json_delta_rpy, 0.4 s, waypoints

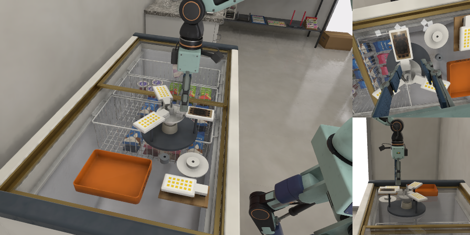R 535 -80 165, 0 1 -100, -10 100 1, 54. Base. Camera 463 568 605, 12 -78 -62, -98 -19 6

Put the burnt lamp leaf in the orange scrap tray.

{"arm": {"position": {"x": 9.6, "y": -19.5, "z": -2.7}, "rotation": {"roll": -0.5, "pitch": -0.3, "yaw": -5.8}}, "base": {"forward": -0.4, "left": 0.4, "turn_left": 0.0}}
